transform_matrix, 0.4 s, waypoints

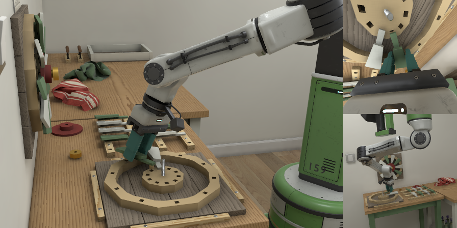R 810 -194 62, 24 -27 -93, 97 2 24, 32. Base. Camera 1448 435 483, -73 -60 -33, -64 77 2
matrix: 0.051 0.970 0.237 0.810 0.962 0.015 -0.271 -0.194 -0.267 0.242 -0.933 0.062; gripper: 0.032
base: 0.000 0.000 0.000

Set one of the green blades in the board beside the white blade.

matrix: 0.051 0.970 0.238 0.810 0.962 0.015 -0.271 -0.195 -0.267 0.243 -0.933 0.051; gripper: 0.010
base: 0.000 0.000 0.001
